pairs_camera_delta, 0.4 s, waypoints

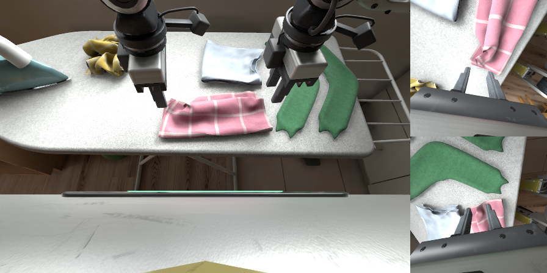R 145 -98 406, 0 42 91, 11 90 -42, 31. L -90 -90 402, -1 42 91, 10 90 -42, 38. Base. Head 0 66. Camera 1276, 0 -41 -91

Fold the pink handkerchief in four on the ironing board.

R: position x=-18 y=+14 z=+30 rotation rx=+0.7 ry=+2.7 rz=+5.7 | L: position x=+17 y=+13 z=+30 rotation rx=+0.8 ry=+4.4 rz=+9.0 | base forward=+0 left=+0 turn_left=+0.0
